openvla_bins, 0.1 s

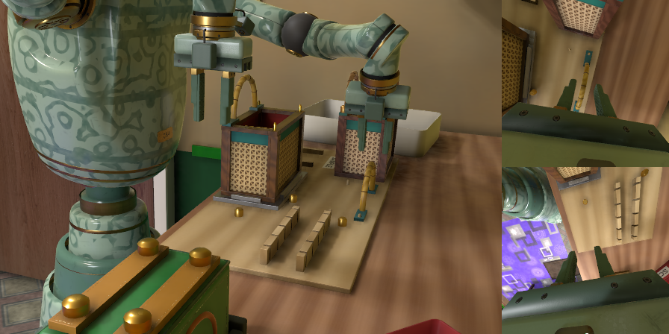R -61 -82 884, -4 95 31, 94 14 -30, 34. L 236 -42 1080, 5 83 55, 94 14 -30, 34. Base. Camera 406, 3 -95 -31

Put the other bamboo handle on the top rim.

128 128 128 128 128 128 78 128 132 129 128 128 128 79 128 128 128
